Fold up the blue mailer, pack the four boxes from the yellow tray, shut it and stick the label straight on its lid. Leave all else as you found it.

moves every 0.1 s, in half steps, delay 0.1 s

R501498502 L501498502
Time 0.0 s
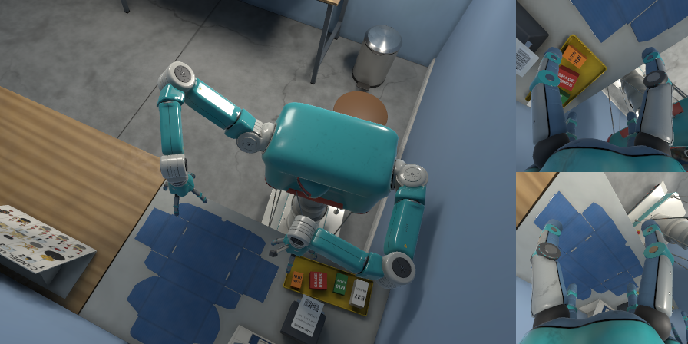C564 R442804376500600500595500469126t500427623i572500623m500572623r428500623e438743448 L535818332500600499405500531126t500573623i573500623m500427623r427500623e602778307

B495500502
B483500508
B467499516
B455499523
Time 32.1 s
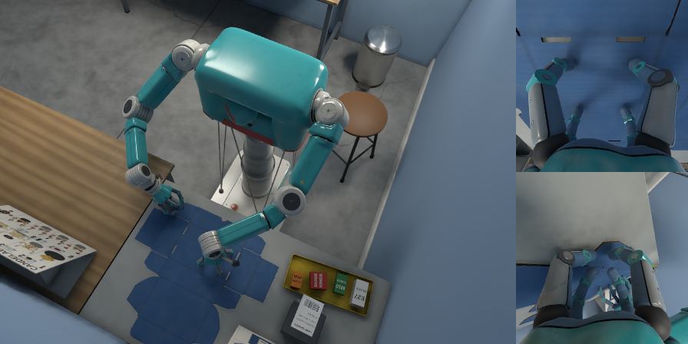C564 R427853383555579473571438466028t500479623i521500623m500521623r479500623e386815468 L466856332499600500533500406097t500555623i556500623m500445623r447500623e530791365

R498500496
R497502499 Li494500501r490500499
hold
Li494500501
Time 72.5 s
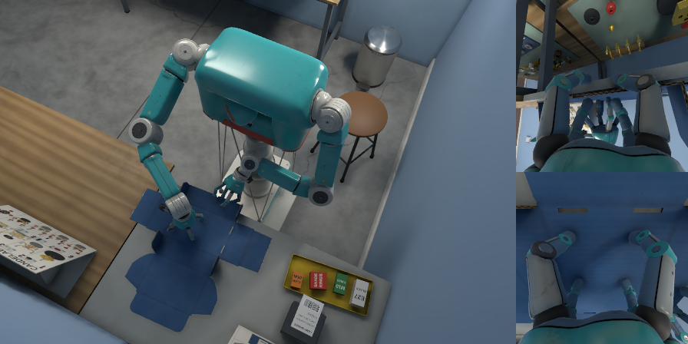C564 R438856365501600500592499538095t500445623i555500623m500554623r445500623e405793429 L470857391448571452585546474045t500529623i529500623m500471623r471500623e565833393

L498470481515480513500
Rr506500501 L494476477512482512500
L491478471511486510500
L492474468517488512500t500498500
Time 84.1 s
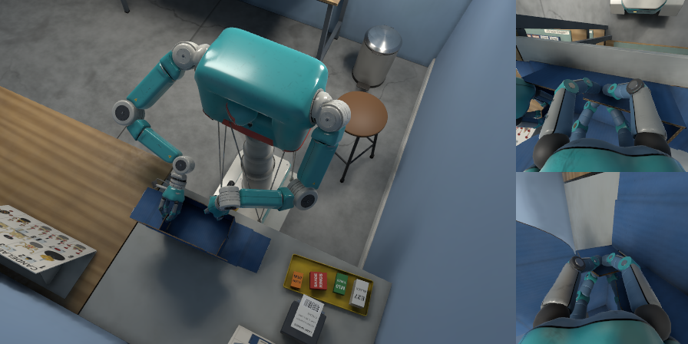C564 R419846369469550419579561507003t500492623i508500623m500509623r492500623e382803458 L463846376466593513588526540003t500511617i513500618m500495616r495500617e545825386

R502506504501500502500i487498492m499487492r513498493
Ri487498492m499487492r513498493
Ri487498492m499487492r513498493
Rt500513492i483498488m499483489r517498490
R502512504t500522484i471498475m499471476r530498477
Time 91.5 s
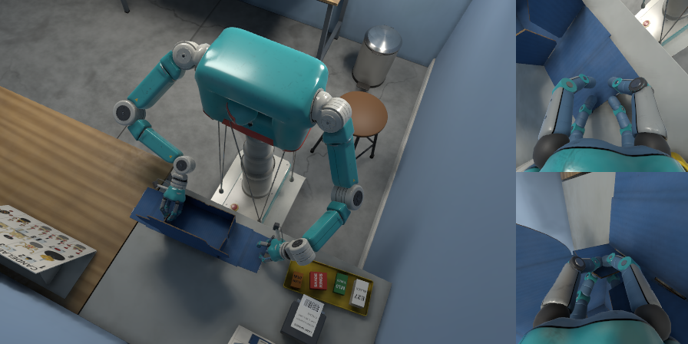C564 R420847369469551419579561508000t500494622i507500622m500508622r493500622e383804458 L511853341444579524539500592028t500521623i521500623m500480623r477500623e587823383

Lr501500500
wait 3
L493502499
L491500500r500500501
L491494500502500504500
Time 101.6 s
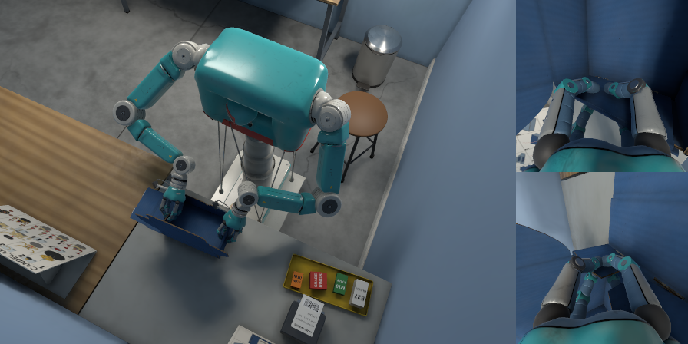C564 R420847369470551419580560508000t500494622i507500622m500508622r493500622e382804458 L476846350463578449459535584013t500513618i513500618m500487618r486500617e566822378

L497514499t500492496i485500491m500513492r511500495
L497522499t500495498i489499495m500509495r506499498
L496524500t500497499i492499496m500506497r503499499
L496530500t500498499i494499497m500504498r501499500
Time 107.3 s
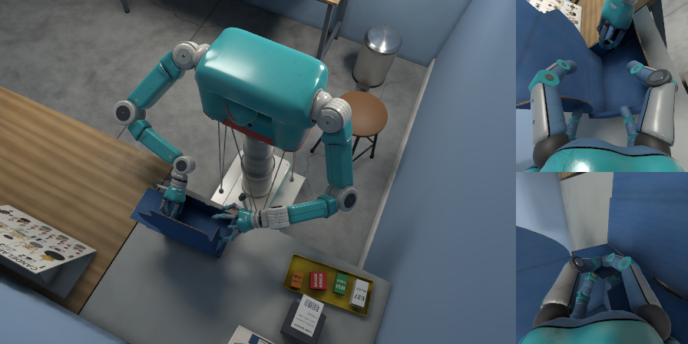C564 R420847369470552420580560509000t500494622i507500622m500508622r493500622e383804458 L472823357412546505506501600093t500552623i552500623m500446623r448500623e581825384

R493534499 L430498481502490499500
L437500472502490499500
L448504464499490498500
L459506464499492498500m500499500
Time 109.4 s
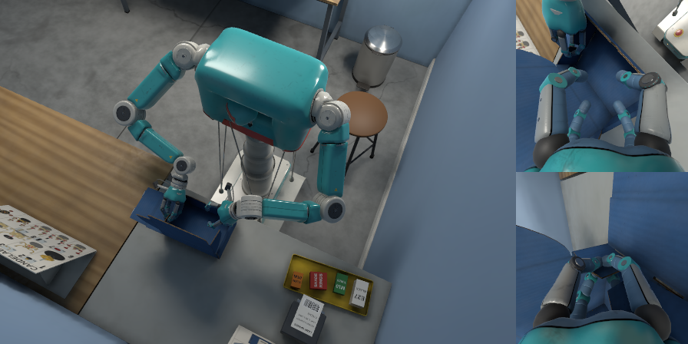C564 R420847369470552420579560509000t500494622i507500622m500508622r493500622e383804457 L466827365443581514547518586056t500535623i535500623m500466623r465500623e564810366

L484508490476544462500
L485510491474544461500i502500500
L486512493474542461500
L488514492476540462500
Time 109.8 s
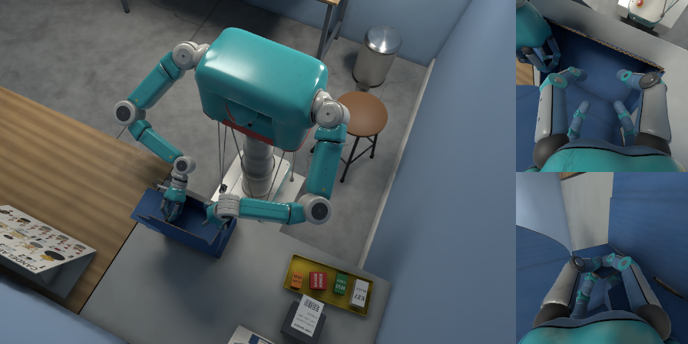C564 R420847369470552420579560509000t500494622i507500622m500508622r493500622e383804457 L464829363472595512577514562059t500536623i536500623m500464623r464500623e548797361

L487526491481536469500
L485540491485528476500
L490562493492516486500
L494580496
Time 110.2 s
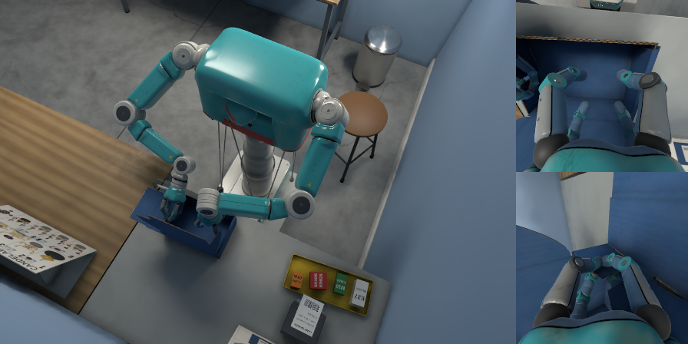C564 R420847369470552420579560509000t500494622i507500622m500508622r493500622e383804457 L462835361498600502592502539059t500536623i537500623m500464623r464500623e535790362

L498590496
L499586498
L497554499
hold
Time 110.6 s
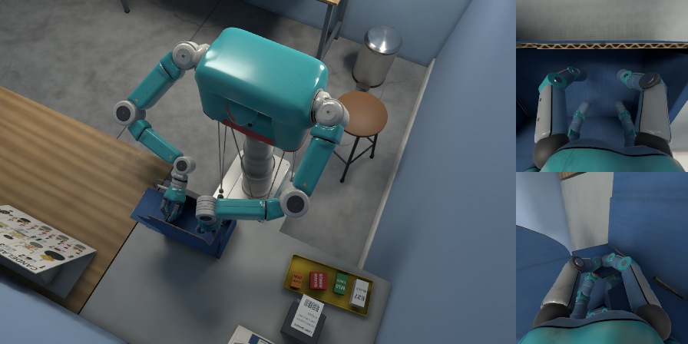C564 R420847369470552420579560509000t500494622i507500622m500508622r493500622e383804457 L462853361500600501593500536059t500536623i537500623m500464623r464500623e534797366

hold
L499500498
L499502498
L499506498
L499510498
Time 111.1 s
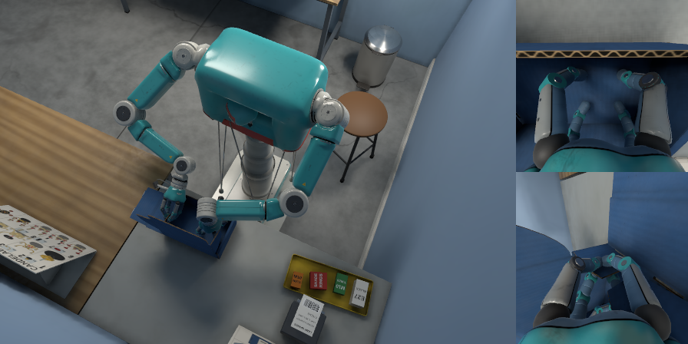C564 R420847369470552420579560509000t500494622i507500622m500508622r493500622e383804457 L462855361500600500593500536059t500536623i537500623m500464623r464500623e534798367

L497514499500500500500
L497520499
L497526499
L499530498m500499501
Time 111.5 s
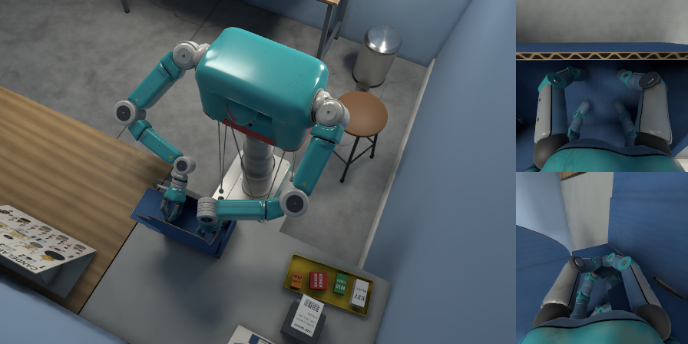C564 R420847369470552420579560509000t500494622i507500622m500508622r493500622e383804457 L462856361499600500593501536059t500537623i537500623m500464623r464500623e533798367

L499532498m500499501
L499534498
hold
Li500500501
Lm500498501
hold
Rt500523482i468500471m500468472r533500471 Lr499500502
Rt500508495i487500492m500487492r513500492 L499536498i500500502m500498502
Rt500499500i501500500m500501500r499500500
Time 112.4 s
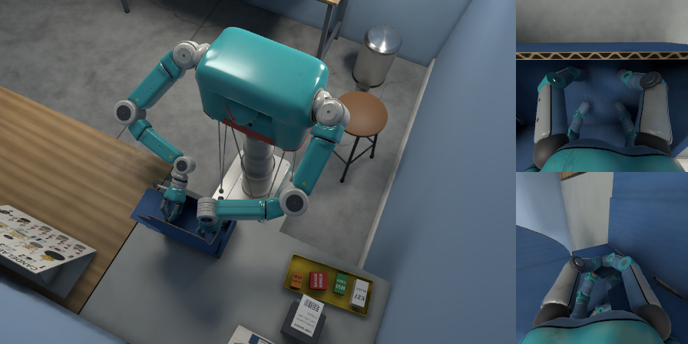C564 R420847369470552420579560509001t500494622i507500622m500508622r493500622e383804457 L462856361499600500593501536059t500537623i537500622m500464622r464500622e533798367

Rt500498500i502500500m500502500r498500500
Rt500498500i503500500m500503500r497500500 Lm500497502
Rt500497500i504500500m500504500r497500500
Rt500492500i508500500m500508500r492500500 Lt500499500
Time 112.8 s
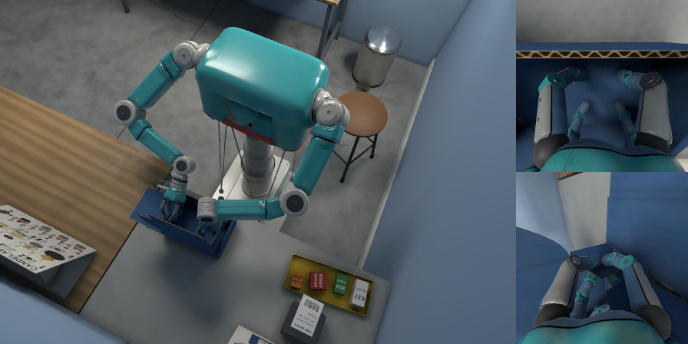C564 R420848369470553421580559510007t500491622i510500623m500511623r489500623e383804457 L462856361499600500593501536059t500537623i537500623m500464623r464500623e533798367

R490530498490502507500t500491500i509500500m500508500r492500500 Lr498500502
Ri506500500m500505500r494500500
Rt500498501i503500501r498500501 Lm500496501
Rt500495501i505500501m500505501r495500501
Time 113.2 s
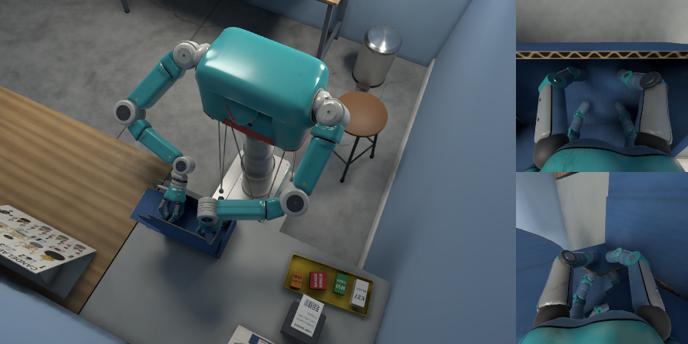C564 R420848369471554421580559511022t500482622i517500622m500518623r482500623e383803457 L462856361499600499593501536059t500537623i537500623m500464623r464500623e534798367

R490528498494502505500t500489500i511500500m500511500r489500500
R490526498497502503500t500490500i511500500
R489522496499502503500i508500500
R489520496501502502500r496500500 Lt500499501m500495502
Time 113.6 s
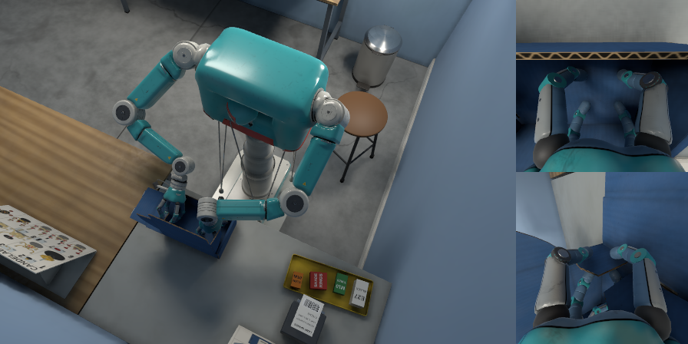C564 R420849369472558423581557513040t500473623i526500623m500526623r474500623e382803457 L462856361499600500593501536059t500537623i537500623m500464623r464500623e534798367

R489516496503502501500
R493510499506502499500 L499538498
R497490508514500496500 Lr497500502
R500470520522500490500t500504500i496500500m500497500r504500500 L499536498t500498500
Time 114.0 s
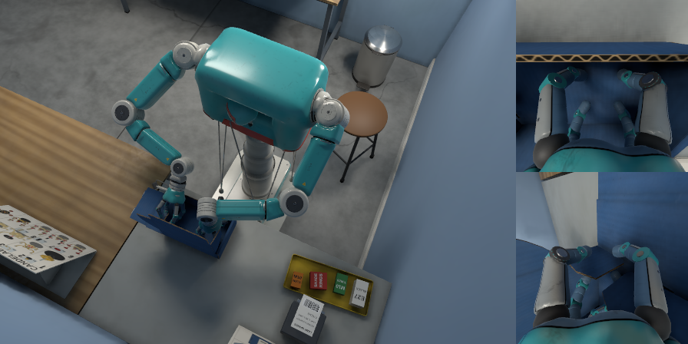C564 R420850370472564428583554516044t500472623i528500623m500529623r472500623e382802456 L462856361499600500593501536059t500537624i536500623m500465623r464500623e533798367

R500460524526506486500t500505500i495500500m500496500 Lm500493501
R496462524527514481500t500505500i495500500r505500500
R490472518521530473500t500505500i495500500m500496500r505500500 Lm500492501
R485480511516544468500t500503500m500496500 Lt500497499
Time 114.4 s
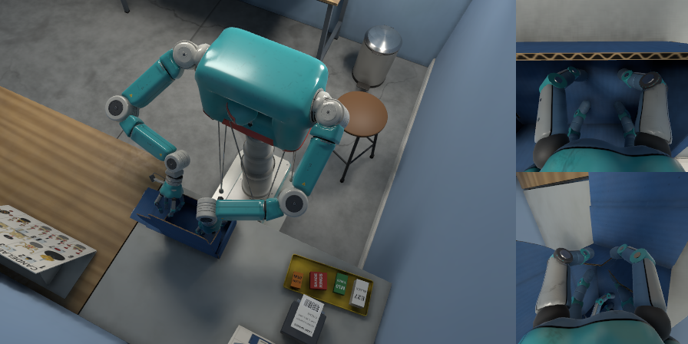C564 R420842376477579443590540518036t500477623i524500623m500525623r476500623e379795454 L461856361499600500593501536059t500538624i536500623m500465623r464500623e533798367

R484486507516548467500t500501500i499500500m500499500r501500500 Lt500496499m500492501r496500502
R480486505516550467500t500505498i492500497m500493498r507500498 Li501500501
R478486505516550467500t500501500i499500500m500498500r501500500 Lt500499500
R477488508514550467500t500503499i495500499m500496499r504500499 L502534499t500502501m500492502
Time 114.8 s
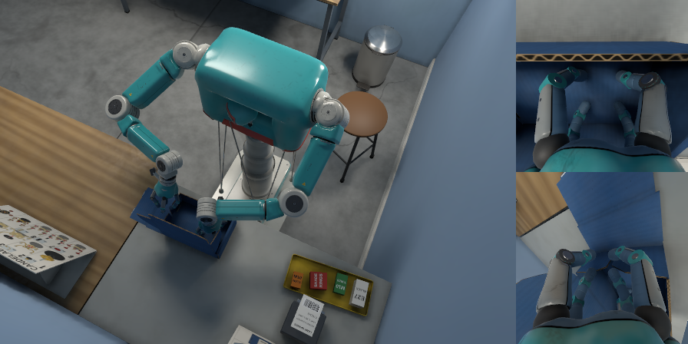C564 R416839379480590461598516487027t500480622i519500622m500521622r480500622e379795454 L461856361499600499593501536057t500534623i536500623m500464623r464500623e533798367

R477488508514550467500t500498501i503500501m500501501r498500501 Li502500502r496500503
R477488506516550467500i502500501
R477486506516548467500m500501501 Lt500503501
R477488506514548467500 Lt500503500m500492501
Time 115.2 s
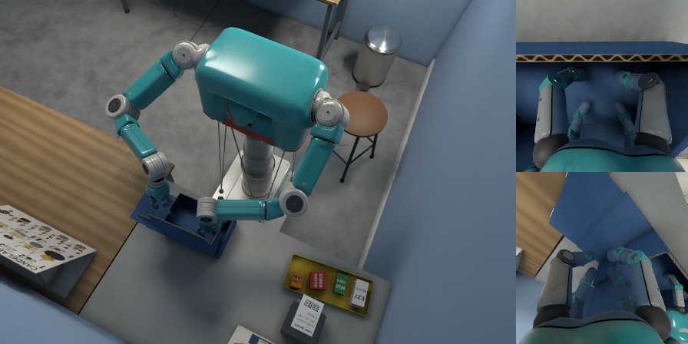C564 R412836381492597476588496453028t500480623i520500623m500521623r480500623e379795454 L461856361499600499593501536057t500534623i536500623m500464623r464500623e533798367

R476488509514550467500 Lt500504500m500491501
R477488508514550467500
R476488509516550467500 Lt500503500i503500502
R475488507516550467500 Lr495500502
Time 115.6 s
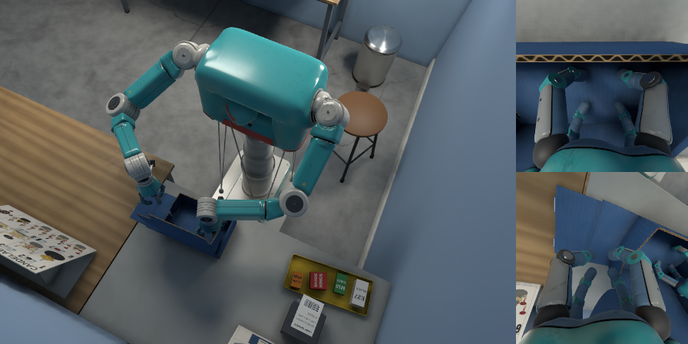C564 R408833384509599486562483423028t500479623i521500623m500521623r479500623e379797457 L461856361499600499593501536062t500538623i536500623m500462623r464500623e533798367

R477490508514548467500 Lt500499500m500494501
R477490508514548467500 Lt500499500i500500501m500497501r499500502
R477492508514548467500 Lt500495499i494500499m500506499r506500499
R477494506514548467500 Lt500491498i488500497m500513497r512500497
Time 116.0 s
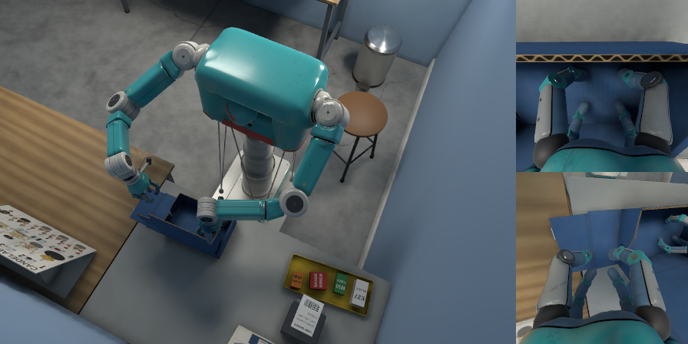C564 R404830387529595490526482405028t500479623i521500623m500521623r479500623e378799460 L461856361499600499593501536064t500538623i536500623m500462623r464500623e534798367

R479498507516550467500 Lt500491498i487500497m500514497r514500497
R479500507516550467500 Lt500490498i488500497m500514497
R482502508515550469500 Lt500491499i496500499m500509499r505500499
R480504509515548469500 L502532499t500493500i502500501m500503501r498500501
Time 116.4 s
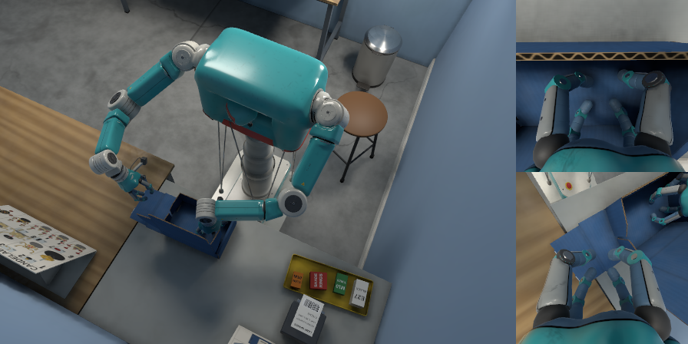C564 R400830388548587485486491401028t500479623i521500623m500521623r479500623e377802465 L461856361501600500593499536052t500537621i524500620m500472620r476500620e533798367

R473518512511536475500 L502532499t500495501i506500502m500498502r494500502
R464536517506522484500 L502534499t500496501i507500502m500496502r493500502
R464558517503510492500 Li508500502m500494502r492500502
R466574513 Lt500497501i508500502r491500502
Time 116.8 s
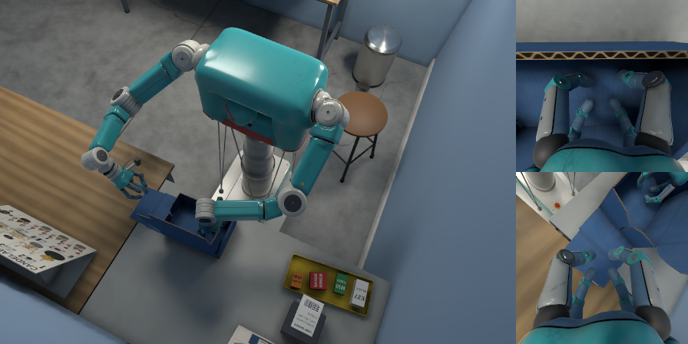C564 R394835392557580479463502407028t500479623i521500623m500521623r479500623e377806472 L461856361501600501593499536051t500537621i525500620m500473620r475500620e532798368

R470582511 Lm500493503
R474578510 Li508500503
R485550505 Lt500498502m500492503r492500503
R494518501
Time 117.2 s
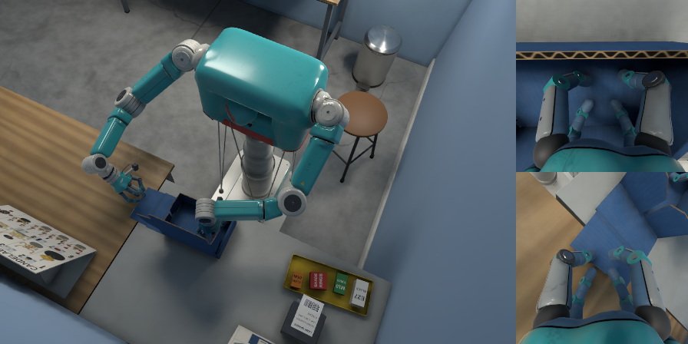C564 R388851394557579479462502407028t500479623i521500623m500521623r479500623e379810474 L461856361501600501593499536051t500537621i527500620m500473620r473500620e532798368

Li508500503r492500503
Lt500498501i508500502
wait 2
R498500495
Lm500492503
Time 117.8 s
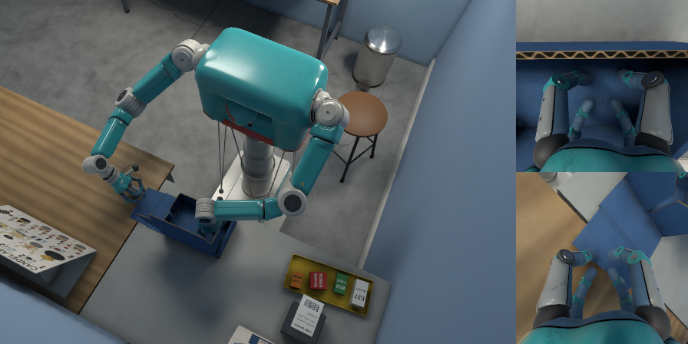C564 R388852395557580479463502407028t500479623i521500623m500521623r479500623e380811475 L461856361501600500593499536051t500537622i528500621m500473620r472500621e532798368

hold
hold
R500502496
R501506497500502500500
R501510497
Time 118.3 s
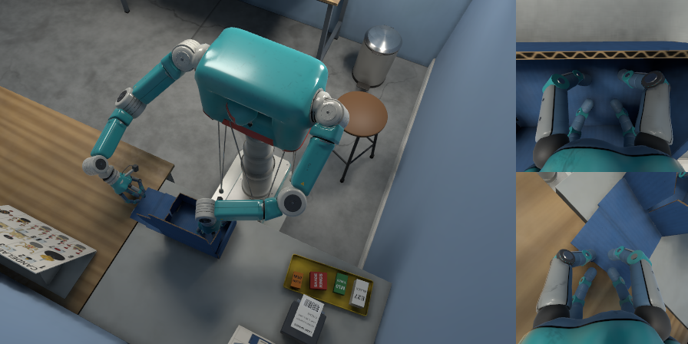C564 R388852394557580479462502407028t500479623i521500623m500521623r479500623e380810474 L461856361501600500593499536051t500537622i528500621m500473620r472500621e532798368

R501510497
R501510497499502498500
R501510497
R499500498500500500500
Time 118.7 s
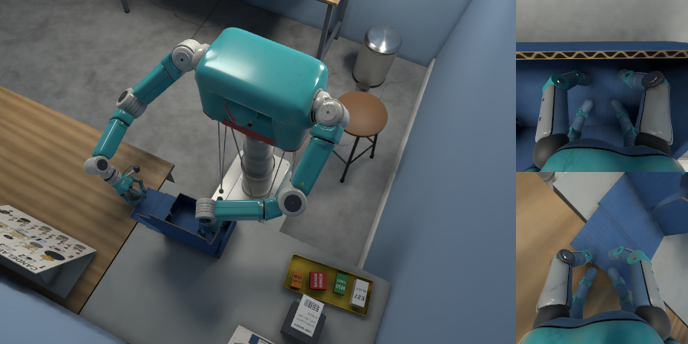C564 R389854394557579477461501408028t500479623i521500623m500521623r480500623e381811475 L461856361501600500593499536051t500537622i529500621m500473620r472500621e532798368

hold
hold
hold
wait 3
R500500496
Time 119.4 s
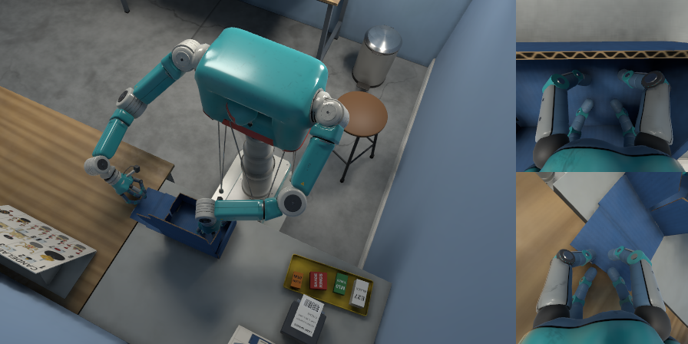C564 R389853394556579477461501408028t500479623i521500623m500521623r480500623e380812475 L461856361501600500593499536051t500537622i529500621m500473620r472500621e532798367

R506500493
R508500494
R508500494
R508502494
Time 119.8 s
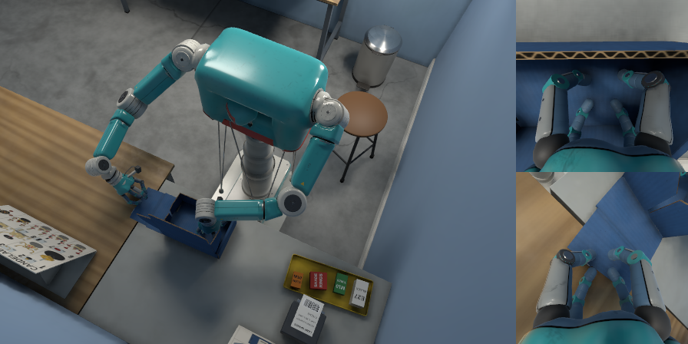C564 R390853393556579477461501408028t500479623i521500623m500521623r479500623e381812474 L461856361501600500593499536051t500537622i529500621m500473620r472500621e532798367

R509502491
R497502497
Rr502500500
hold
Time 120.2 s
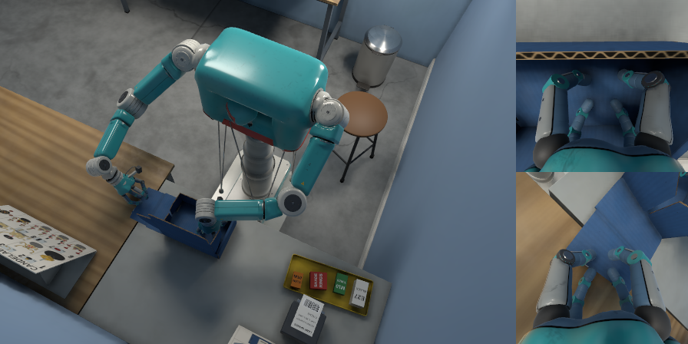C564 R390853393556580477461501408028t500479623i521500623m500521623r478500623e381812474 L461856361501600500593499536051t500537622i529500621m500473620r472500621e532798368

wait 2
R501500497
hold
R504502498497502499500
R507500497497504497500
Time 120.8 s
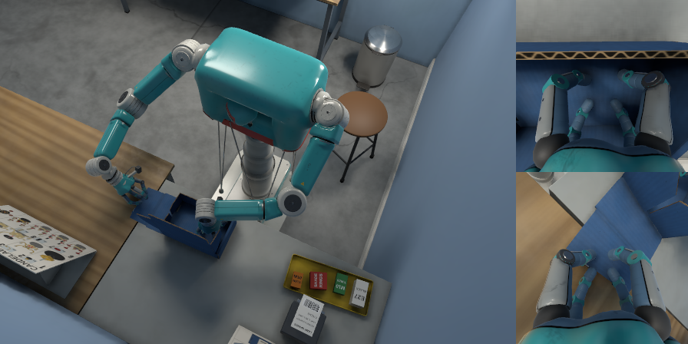C564 R390853393556579477461501408028t500479623i521500623m500521623r479500623e381812474 L461856361501600500593499536051t500537622i529500621m500473620r472500621e532798367

R505492498497502493500
R505482498495500489500
R506468495493500485500r504500499
R512456492491500480500r507500499
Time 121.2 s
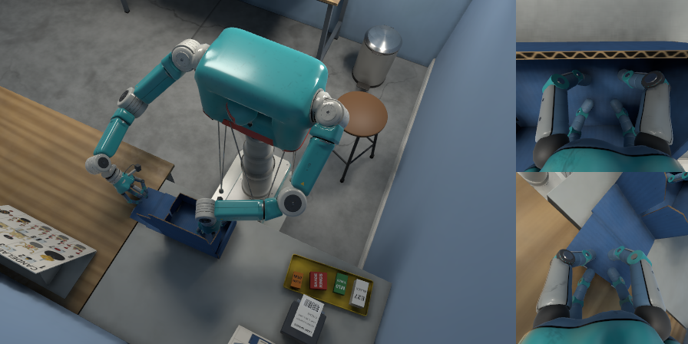C564 R391851393560576473460499408028t500479623i521500623m500521623r474500625e381813476 L461856361501600500593499536051t500537622i529500621m500473620r472500621e532798367

R528446485492500477500r509500498
R533448476496504476500t500495500i506500500m500505500r506500497
R499480474515520475500t500486500i514500500m500513500r499500497
R457520478539538474500t500479500i522500500m500521500r486500498
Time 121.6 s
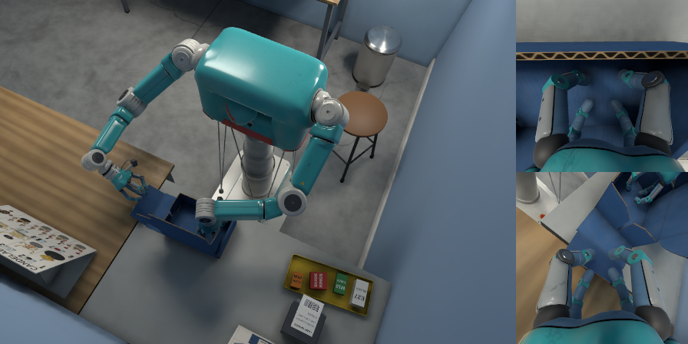C564 R395840391569566469457503410032t500477623i523500623m500523623r475500623e381812476 L461856361501600500593499536051t500537622i529500621m500473621r472500621e532798367

R442558493556552472500t500479500i522500500m500522500r478500500
R466576502558556473500
R505552496549546478500
R530512484537534485500t500497500r493500501
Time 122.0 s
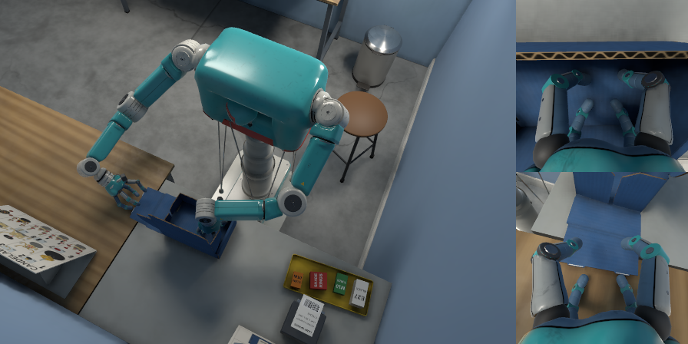C564 R386851390570564469433544440076t500455623i544500624m500544623r462500622e382811470 L461856361501600500593499536051t500537622i529500621m500473621r472500621e532798367

R544488480520518491500r489500502
R545468482m500503501r491500501
R556442474m500501501
R567426469
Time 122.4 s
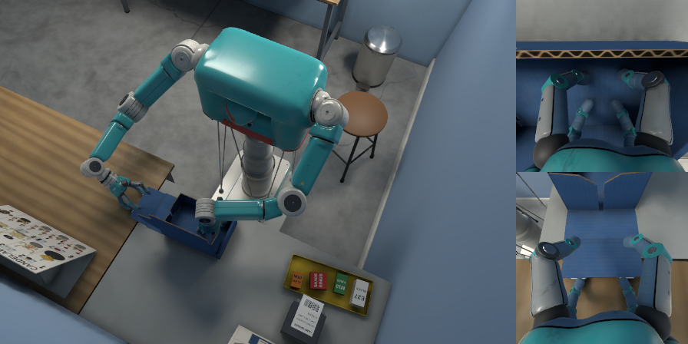C564 R392846388569566469428553455083t500453623i546500623m500549623r449500622e382812471 L461856360501600500593499536052t500538622i530500621m500473621r470500621e533798367

R576416465m500498501r501500502
R584418462m500497501r502500502
R583428460m500497501r503500502
R579440462m500496501r503500501
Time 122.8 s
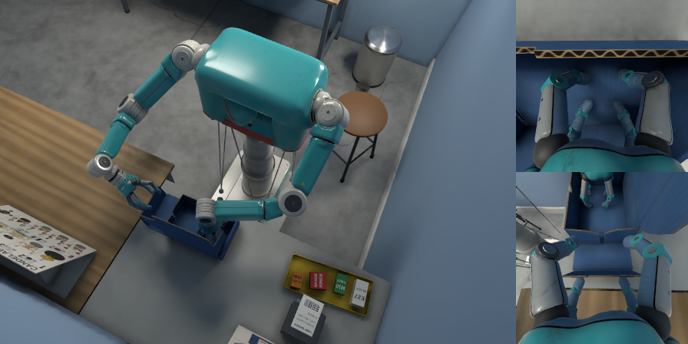C564 R407829381570565469429554454082t500453623i546500623m500549623r450500624e383811467 L461856360501600500593500536053t500538622i530500621m500472621r468500621e532798367

R579458462m500496500r504500500
R579472462
R577488463r504500500
R572500465500500500500r504500499
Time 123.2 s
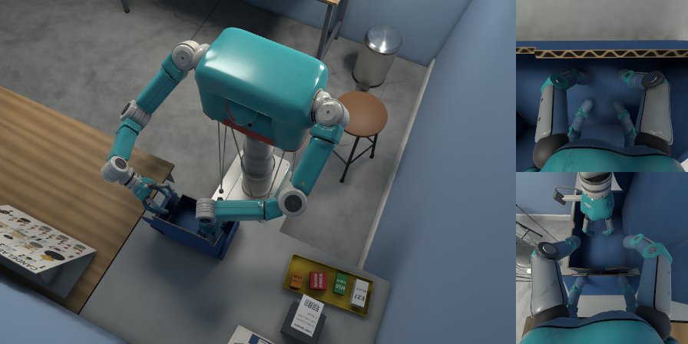C564 R424821374570564469430554454079t500453623i546500623m500546623r452500624e387810459 L461856360501600500593500536053t500538622i530500621m500472621r468500621e532798367

R556512472m500501500
R539522480
R524532485m500502500
R517534490m500503500r499500500
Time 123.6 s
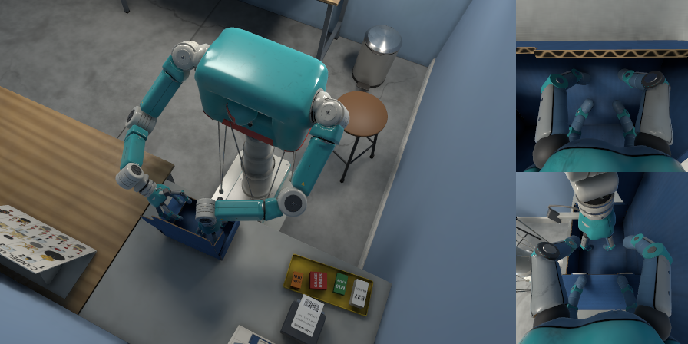C564 R435824369570564469430554454078t500453623i547500623m500545623r455500623e392812454 L461856360501600500593500536053t500538622i530500621m500472621r468500621e532798367

R506522495r498500500
hold
Rm500503500
R498502496m500504500
